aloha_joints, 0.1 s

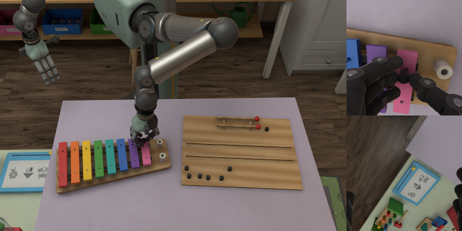R joints 131 3 -110 92 -71 41 88, 483 40 205, 0 0 -100, 0 100 0, 126, tips 0 -75 145, 23 74 147, 0 74 147, -23 74 147. L joints 24 119 -31 128 -65 19 90, 328 489 89, 7 -5 -100, -87 48 -8, 12, tips 0 15 145, 23 -11 146, 0 -15 147, -23 -11 145. Torso joints 590. Base. Camera 734 1154 1210, -39 -48 -79, -78 63 1
[0.417, 2.083, -0.547, 2.227, -1.129, 0.330, 1.570, 0.10, 0.000, 0.015, 0.145, 0.023, -0.011, 0.146, 0.000, -0.015, 0.147, -0.023, -0.011, 0.145, 2.290, 0.048, -1.921, 1.599, -1.239, 0.709, 1.543, 1.00, 0.000, -0.075, 0.145, 0.023, 0.074, 0.147, 0.000, 0.074, 0.147, -0.023, 0.074, 0.147, 0.590, 0.000, 0.000, 0.000]

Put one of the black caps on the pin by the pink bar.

[0.409, 2.068, -0.558, 2.226, -1.120, 0.308, 1.570, 0.00, 0.000, 0.012, 0.144, 0.023, -0.011, 0.146, 0.000, -0.009, 0.145, -0.023, -0.011, 0.145, 2.290, 0.048, -1.922, 1.599, -1.239, 0.709, 1.542, 1.00, 0.000, -0.075, 0.145, 0.023, 0.074, 0.147, 0.000, 0.074, 0.147, -0.023, 0.074, 0.147, 0.590, 0.000, 0.000, 0.000]
